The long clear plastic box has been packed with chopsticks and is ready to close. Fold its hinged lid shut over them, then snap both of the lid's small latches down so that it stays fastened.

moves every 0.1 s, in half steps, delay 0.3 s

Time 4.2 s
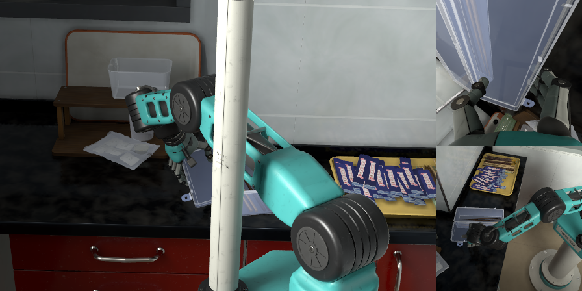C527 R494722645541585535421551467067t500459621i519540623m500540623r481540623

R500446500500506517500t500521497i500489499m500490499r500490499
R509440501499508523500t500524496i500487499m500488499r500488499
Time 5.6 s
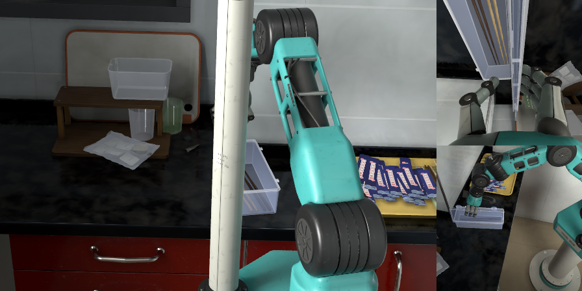C527 R515695650490596527402495481034t500476622i519524623m500524623r481524623

R528530505495500535500t500495500i500504500m500504500r500504500
R524528504496500531500t500498500i500502500m500502500r500502500
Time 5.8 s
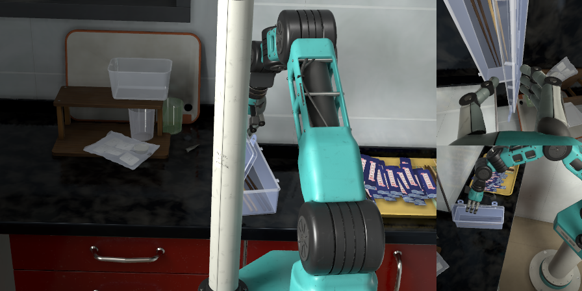C527 R520697650480595526403485481034t500475622i519524623m500524623r481524623

R521524505496500527500t500495500i500505500m500505500r500505500
R517520504498500521500t500498500i500502500m500502500r500502500
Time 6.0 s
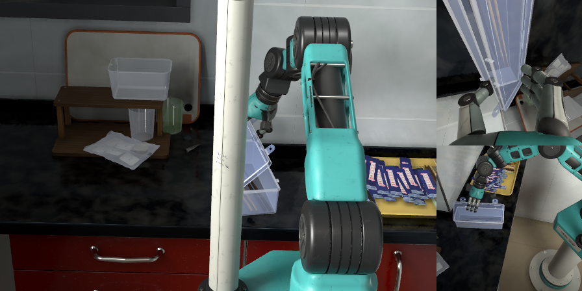C527 R524701651464590523407467482037t500473622i519525623m500525623r481526623

R515514503498500513500t500495500i500505500m500504500r500504500
R515510506t500498500i500502500m500501500r500501500
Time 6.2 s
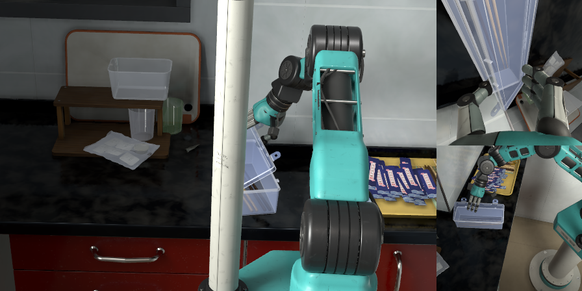C527 R527704652453586522412456483041t500471622i519527623m500527623r481527623

R515504510t500495500i500504500m500504500r500504500
R515498517501500498500t500498500i500501500m500502500r500502500
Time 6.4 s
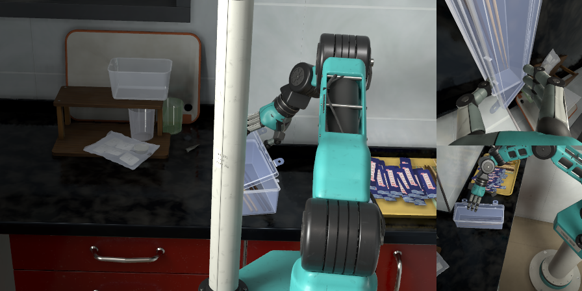C527 R529706652447582521415449483045t500470622i519529623m500529623r481529623

R510488528501500496500t500496500i500504500m500505500r500505500
R501482537502500494500t500493500i500507500m500507500r500507500
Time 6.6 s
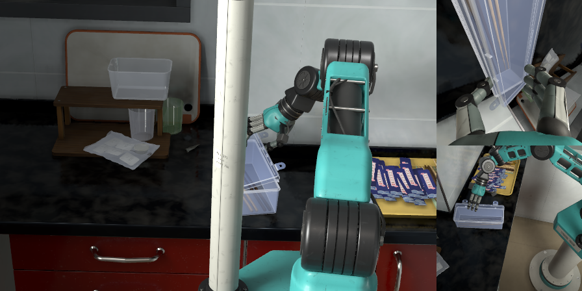C527 R530707653445581521417447484047t500468622i519530623m500530623r481530623

R494482544502500494500t500492500i500508500m500508500r500508500
R492488543501500496500
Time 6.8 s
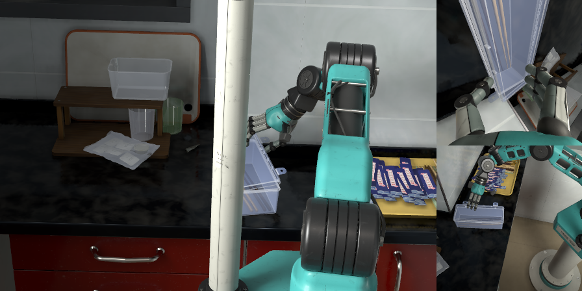C527 R531707654445581521417447484050t500467622i519532623m500531623r481531623

R495494525
Ri500502500
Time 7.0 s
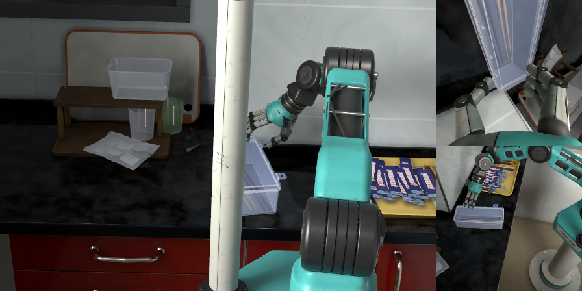C527 R532705659447582521415449483056t500464622i519535623m500535623r481535623

hold
hold
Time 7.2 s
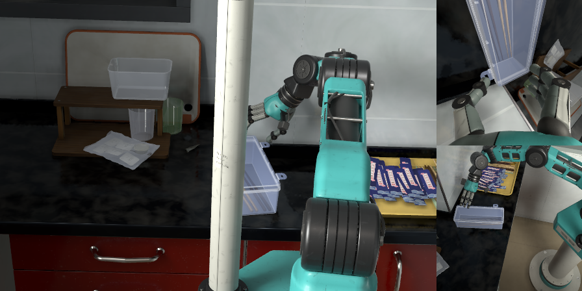C527 R531704664448583521414451483065t500460622i519539623m500539623r481539623

R498516503500502500500
R497530505500504500500
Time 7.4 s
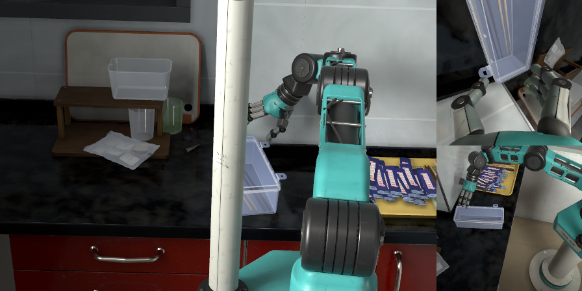C527 R531704665449583521414451483067t500459622i519540623m500540623r481540623

R498536503
R502534501
